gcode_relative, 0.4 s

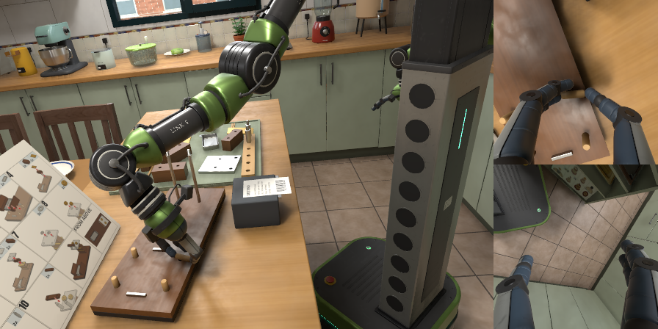R 150 -224 856, 42 -2 -91, 91 -4 42, 126, tips 0 -75 146, 12 74 147, -12 74 147. L 21 752 907, 14 -25 -96, -97 -25 -8, 26, tips 0 23 146, 12 -12 147, -12 -29 146. Base. Camera -510 947 1386, 72 -51 -47, -62 -77 -11

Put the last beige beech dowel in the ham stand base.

T2 G91 G1 X0.0 Y0.0 Z0.0 A0.0 B0.0 C0.0 S21.6
T2 M100 (thumb) 0.0 -1.8 0.0
T2 M100 (index) 0.0 5.3 0.1
